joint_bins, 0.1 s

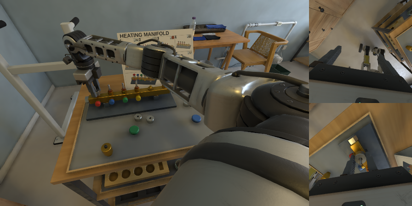R joints 80 22 -72 49 -107 94 167, 598 -215 908, 0 0 -100, 61 -80 0, 31. L joints -25 125 38 116 122 -83 43, 364 275 1073, 0 0 -100, 0 -100 0, 110. Torso joints 392. Base. Head -47 43. Camera 96 -60 1270, 50 -53 -69, -73 -69 0

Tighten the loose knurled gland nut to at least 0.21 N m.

129 128 125 128 130 127 85 106 128 128 128 128 128 128 128 255 128 128 128 128 128 128
